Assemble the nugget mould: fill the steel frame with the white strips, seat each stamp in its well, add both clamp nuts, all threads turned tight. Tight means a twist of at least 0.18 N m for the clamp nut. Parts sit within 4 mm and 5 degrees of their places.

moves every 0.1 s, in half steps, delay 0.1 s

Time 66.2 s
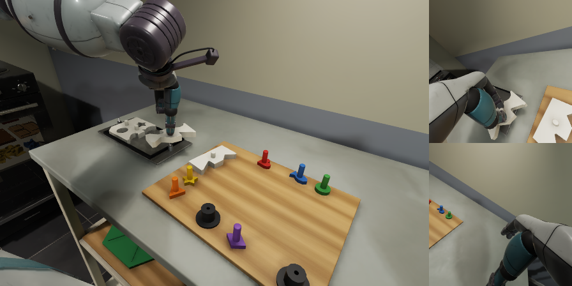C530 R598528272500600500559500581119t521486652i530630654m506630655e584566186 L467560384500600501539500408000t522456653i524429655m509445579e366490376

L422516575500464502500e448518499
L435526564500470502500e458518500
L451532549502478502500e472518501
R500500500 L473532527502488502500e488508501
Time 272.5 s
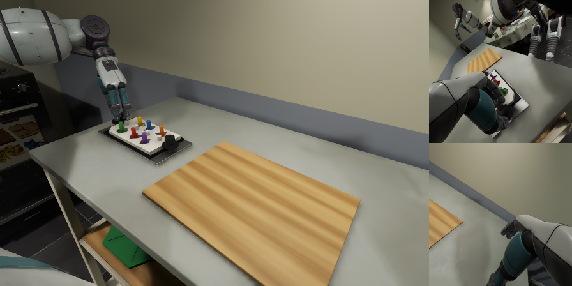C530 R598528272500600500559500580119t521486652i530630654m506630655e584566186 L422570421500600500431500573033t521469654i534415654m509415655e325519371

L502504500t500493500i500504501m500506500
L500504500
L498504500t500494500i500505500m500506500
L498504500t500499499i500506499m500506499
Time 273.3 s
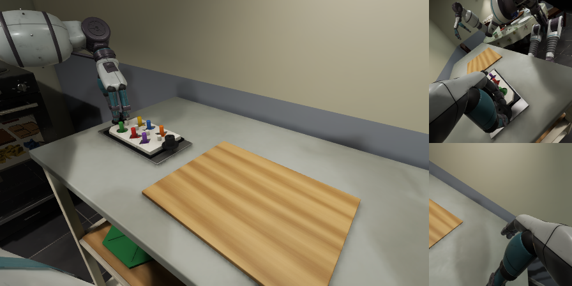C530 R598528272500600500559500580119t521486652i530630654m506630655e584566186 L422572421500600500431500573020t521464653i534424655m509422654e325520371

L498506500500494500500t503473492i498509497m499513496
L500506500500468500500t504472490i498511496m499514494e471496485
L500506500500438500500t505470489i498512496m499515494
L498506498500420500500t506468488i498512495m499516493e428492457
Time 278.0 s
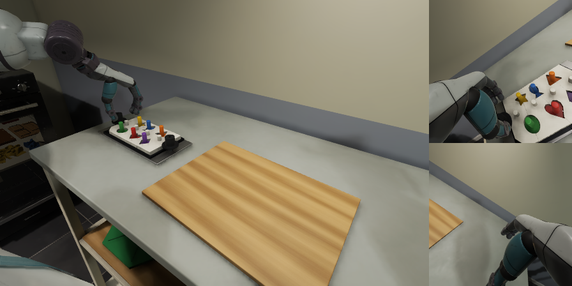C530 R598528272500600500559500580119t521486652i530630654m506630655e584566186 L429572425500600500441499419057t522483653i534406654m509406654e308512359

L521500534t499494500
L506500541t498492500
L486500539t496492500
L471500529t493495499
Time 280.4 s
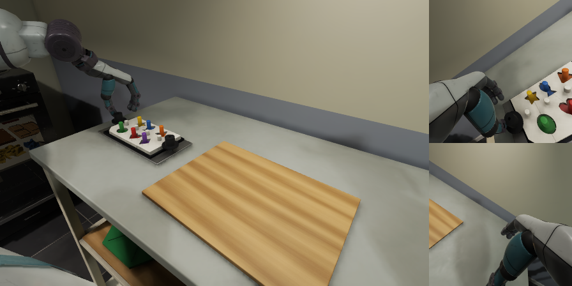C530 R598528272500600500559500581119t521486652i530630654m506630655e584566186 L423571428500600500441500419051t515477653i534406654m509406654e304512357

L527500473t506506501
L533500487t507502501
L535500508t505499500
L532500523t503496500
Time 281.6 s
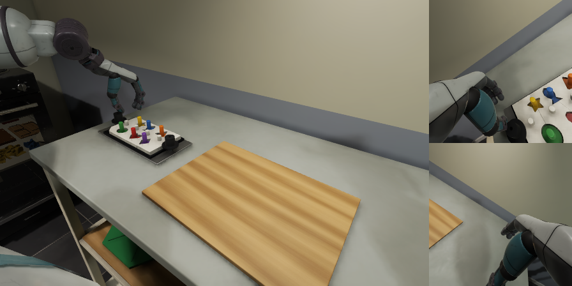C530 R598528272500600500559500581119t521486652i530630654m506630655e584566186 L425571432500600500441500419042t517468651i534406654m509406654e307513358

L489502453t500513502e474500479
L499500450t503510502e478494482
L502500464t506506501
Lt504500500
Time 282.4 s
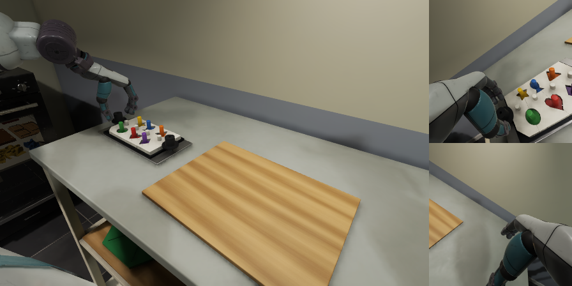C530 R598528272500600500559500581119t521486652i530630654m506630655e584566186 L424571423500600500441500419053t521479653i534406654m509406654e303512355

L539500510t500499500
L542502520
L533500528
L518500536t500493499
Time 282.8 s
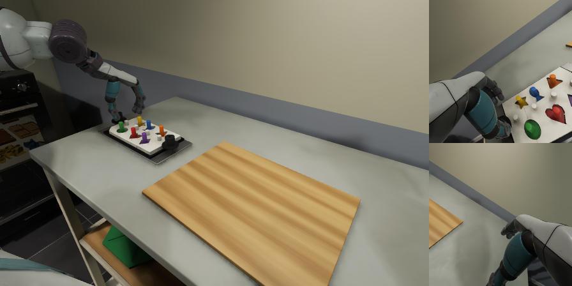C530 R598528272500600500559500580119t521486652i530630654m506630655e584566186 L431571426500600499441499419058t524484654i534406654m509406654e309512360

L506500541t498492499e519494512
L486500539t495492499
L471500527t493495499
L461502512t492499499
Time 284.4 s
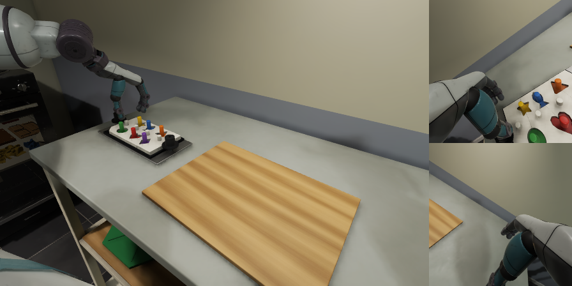C530 R598528272500600500559500580119t521486652i530630654m506630655e584566186 L433571430500600500441500419056t529483654i534406654m509406654e312511362

L472500537t493493499
L458502518t491498500
L452502495t492501500
L459502472t495503500e459502470
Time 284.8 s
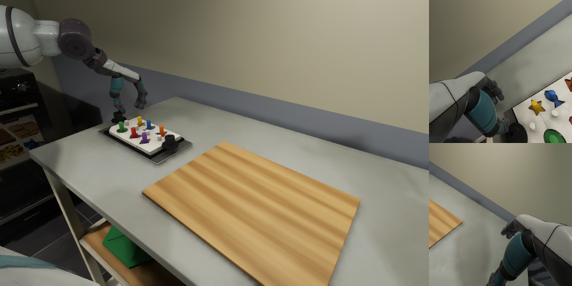C530 R598528272500600500559500581119t521486652i530630654m506630655e584566186 L426571434500600500441500419046t520472653i534406654m509406654e308513360

L472500457t498505500e465500472
L491498451t501504500e476496479
L505500452t503503501
L509500469
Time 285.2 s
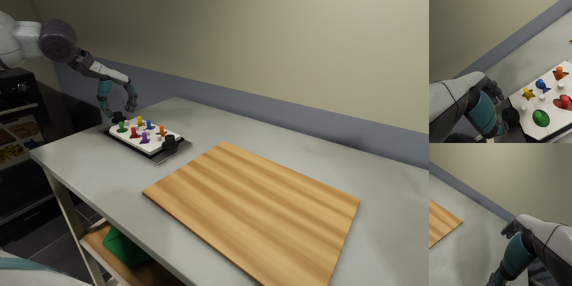C530 R598528272500600500559500581119t521486652i530630654m506630655e584566186 L423571425500600500441500419051t519478653i534406654m509406654e303513355

Lt502500500
Lt501500500
hold
Lt500498500i500501500m500501500
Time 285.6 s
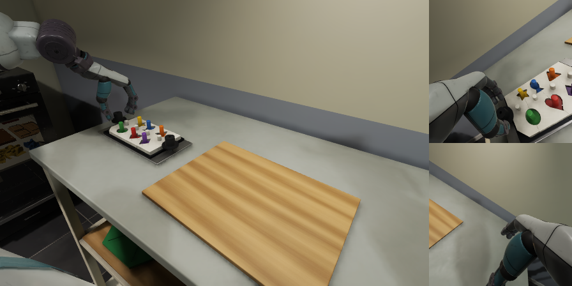C530 R598528272500600500559500581119t521486652i530630654m506630655e584566186 L423571423500600500441500419052t521478653i534406654m509406654e303513355

L500500498t500495500i500504500m500505500
L498498496
L496498496t500496500i500504500m500505500
L496498496t500496500i500504500m500505500
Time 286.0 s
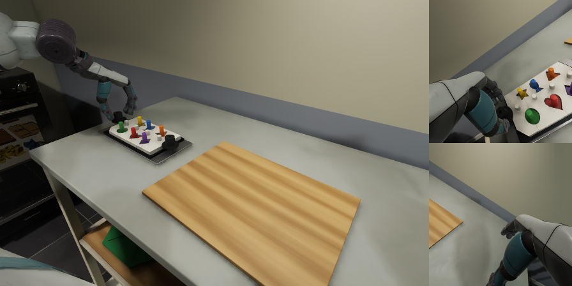C530 R598528272500600500559500581119t521486652i530630654m506630655e584566186 L423571423500600500441500419043t521474653i534410654m509411654e302513355

L496498496i500504500
L496498496t500501500i500500501m500499500
L496498496t501493499i500503500m500503499
L496500496500504500500t500499500i500501500m500501500
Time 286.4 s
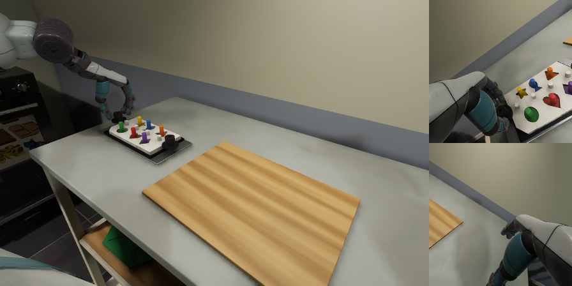C530 R598528272500600500559500580119t521486652i530630654m506630655e584566186 L422570422500600500441500419037t521471653i534413655m509413654e301513354

L496500496500528500500t500497500i500503500
L498500498500556500500t500501500i500501500
L498500502498570500500e498514500
L498500504498574500500
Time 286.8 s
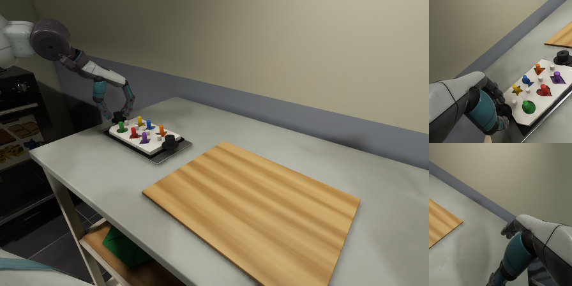C530 R598528272500600500559500580119t521486652i530630654m506630655e584566186 L422570421499600500418500442033t522469653i534415655m509415654e300515353

L500500502498576500500
L500502500498576500500e526520525
L502500502498576500500
L502500502498578500500
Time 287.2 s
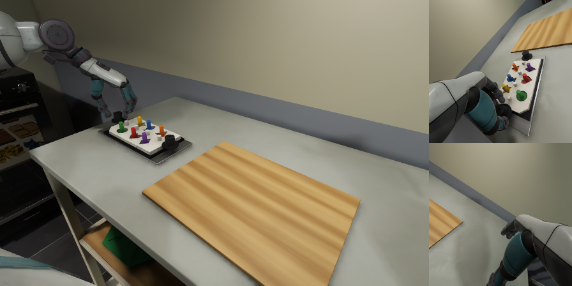C530 R598528272500600500559500581119t521486652i530630654m506630655e584566186 L422570421500600501400500499033t522469653i534415655m509415654e304519357

L502500502498578500500e554514542
L500500502498578500500
L502498500498578502500
L502502500498578502500e576508548
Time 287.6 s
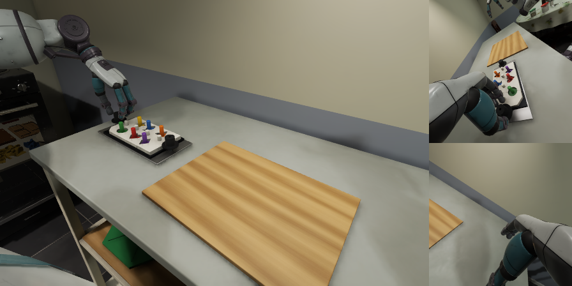C530 R598528272500600500559500580119t521486652i530630654m506630655e584566186 L422570421501600501411500545034t522469653i534415655m509415654e315522366

L502500500498578504500
L502500500498576504500
L502498500498552504500e557496528
L502500500498524502500
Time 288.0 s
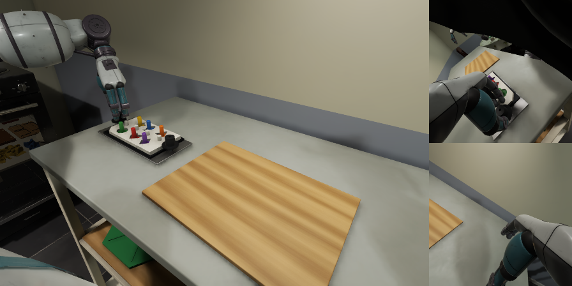C530 R598528272500600500559500580119t521486652i530630654m506630655e584566186 L422570421501600500443500582034t522469653i534415655m509415654e329523373

hold
hold
Li500501500
Lt500497500i500504500m500504500
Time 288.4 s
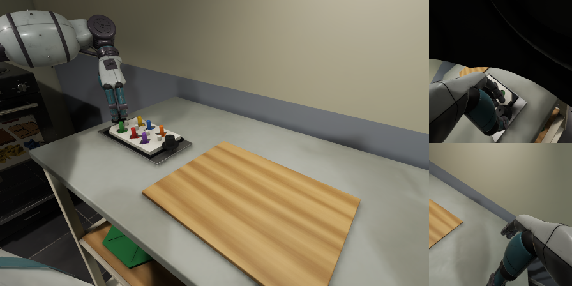C530 R598528272500600500559500580119t521486652i530630654m506630655e584566186 L422570421501600500445501583033t522469653i534415655m509415654e330523373

L500502500t500496500i500505500
Li500505500m500505500
Lt500497500i500505500m500505500
Lt500497500i500505500m500505500
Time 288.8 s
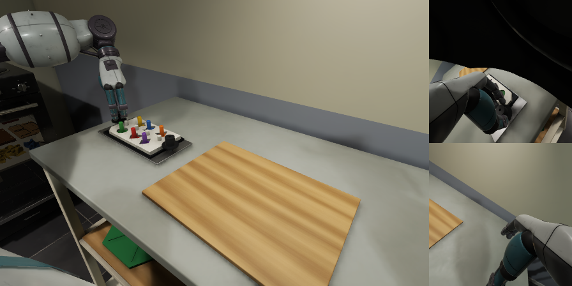C530 R598528272500600500559500580119t521486652i530630654m506630655e584566186 L422570421500600500445500583024t522465653i534421655m509420654e330523373

Li500505500m500500501
Lt499497500i500505500m500499500
Lt500499500i500501500m500502499
Lt500491498i499504498m500506498
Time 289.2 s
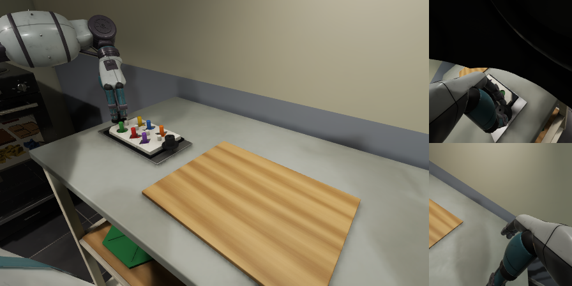C530 R598528272500600500559500580119t521486652i530630654m506630655e584566186 L422570421500600500445500583020t522463653i534425655m509421655e330523373

Lt501486496i498507497m499509497
hold
Lt501486496i499508498m500508497
Lm500508497
Lt501485496
L500502500i498508497m500509497
hold
Lt502484495
Lt502482495i499509497
Lm499510496
L500502500t502481494i498510497
Lt502480494m499511496
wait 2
L500500500
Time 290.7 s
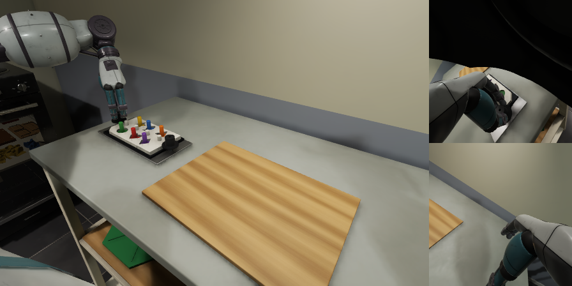C530 R598528272500600500559500580119t521486652i530630654m506630655e584566186 L422570421500600500445500583016t522462653i533426655m509423654e330523373

L500496500500496502500
L500496500500482500500
L500496500502464500500
L500496500502454500500e456494477
L498496500500456500500
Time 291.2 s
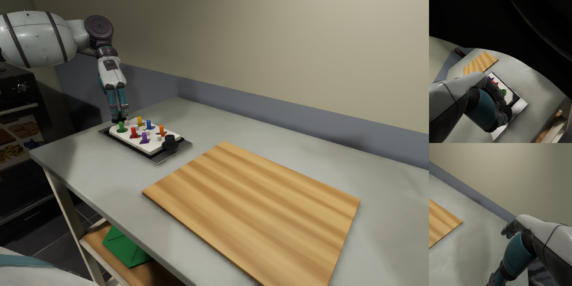C530 R598528272500600500559500581119t521486652i530630654m506630655e584566186 L422570421499600500432500573016t522461653i533426655m509423655e324523371

L498496500500472498500
hold
hold
hold
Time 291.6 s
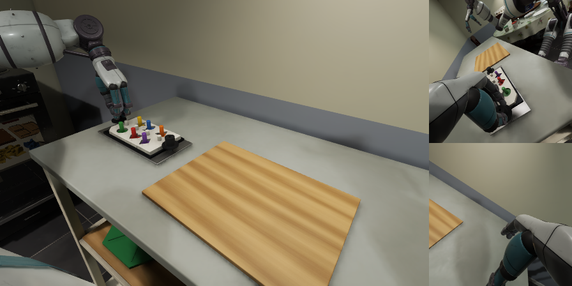C530 R598528272500600500559500580119t521486652i530630654m506630655e584566186 L422570421500600500421500561016t521461653i533426655m509423655e321522369

hold
L500498500500494500500
L500498500500470500500
L500498500502444500500e449492469
L500498500502430500500
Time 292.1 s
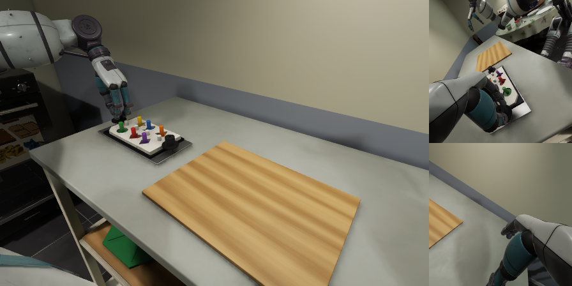C530 R598528272500600500559500581119t521486652i530630654m506630655e584566186 L422570421500600500413500549016t522461653i534426655m509423655e316522366

L500498500502426498500e440482458
L500498500500426498500
L500498500502426498500
L500498500502426498500e459478466
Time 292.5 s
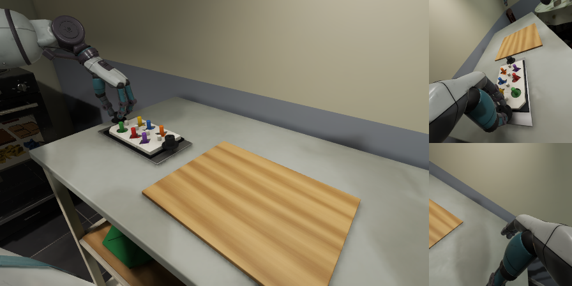C530 R598528272500600500559500580119t521486652i530630654m506630655e584566186 L422570421499600499400499493016t522461653i534426655m509423655e305519358

L500498500502426498500
L500498500502426498500
L498500500502426500500
L500500498502428500500e495476491
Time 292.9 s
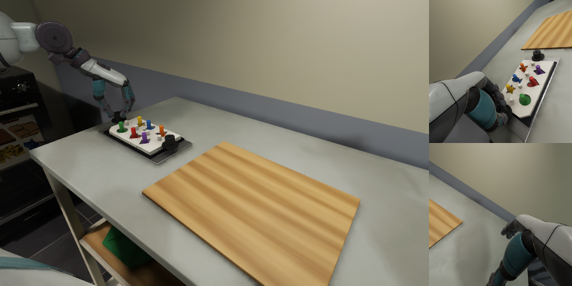C530 R598528272500600500559500580119t521486652i530630654m506630655e584566186 L422570421500600499414500449016t522461653i534426655m509423655e300514353

L500498500502432500500
L500498500502456500500
L498498500502482500500
hold
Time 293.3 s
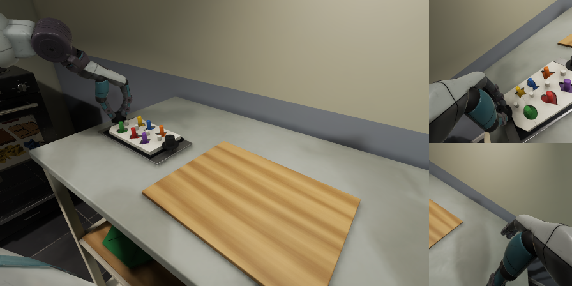C530 R598528272500600500559500580119t521486652i530630654m506630655e584566186 L422570421500600500439500420016t522461653i534426655m509423655e301512353

hold
hold
L498496500500496502500
L498496500500472502500e513484507
L498496500500444500500
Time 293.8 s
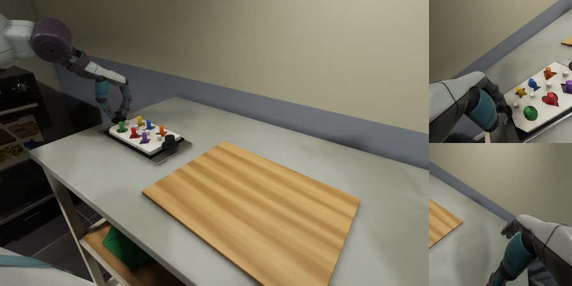C530 R598528272500600500559500580119t521486652i530630654m506630655e584566186 L422570421500600500442500419016t522461653i534426655m509423655e302511354

L498496500500428500500i498511496m500510496
L500496500500426500500e547474531
L500496500500426502500
L500496500502426502500
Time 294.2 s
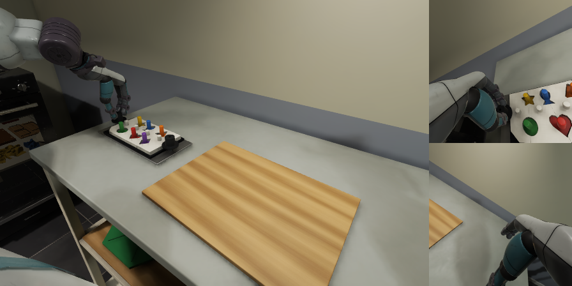C530 R598528272500600500559500580119t521486652i530630654m506630655e584566186 L422570421501600500487500401016t522461653i534426655m509423655e310506359

L500496500500426502500e566476539
L500496500500428502500
L500496498500428504500
L500496498500426504500e575482536
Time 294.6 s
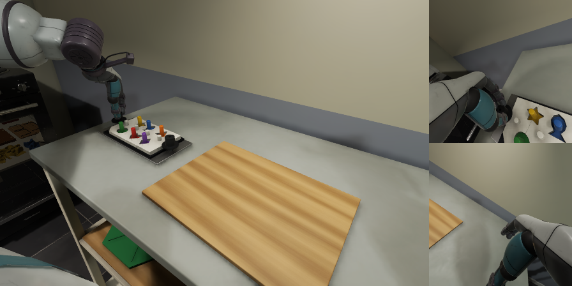C530 R598528272500600500559500580119t521486652i530630654m506630655e584566186 L422570421501600500539500408016t522461653i534426655m509423655e323503367

L500496500500426502500
L500496498500432502500e572482527
L500496498500456502500
hold
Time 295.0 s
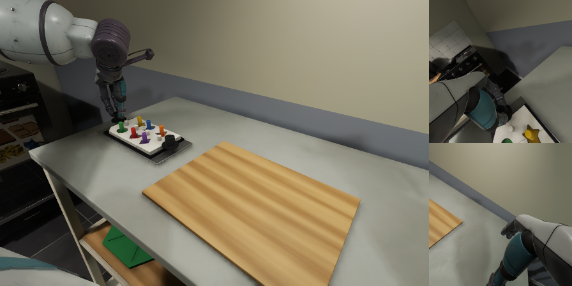C530 R598528272500600500559500580119t521486652i530630654m506630655e584566186 L423570421501600500578500437016t522461653i534426655m509423655e336501372

hold
hold
Lt501485495i498509497m500507497
Lt500495499i499503499m500503499
L498496498t500501500i500499500m500499500
